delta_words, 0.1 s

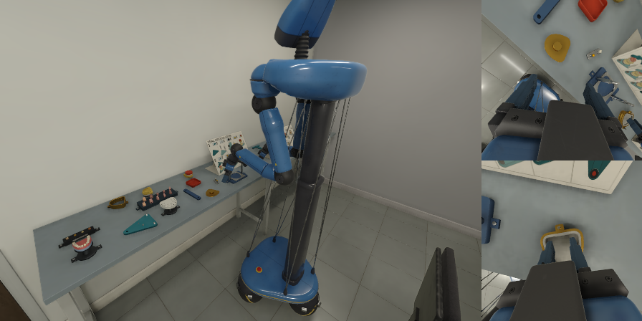R 165 724 1554, -40 91 15, 34 0 94, 32. L -89 607 1103, -32 91 28, 15 -24 96, 94. Base. Camera 1622, 1 41 91, 100 -1 0

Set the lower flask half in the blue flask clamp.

R down 12 cw 1 open 21 L right 0 B500500500
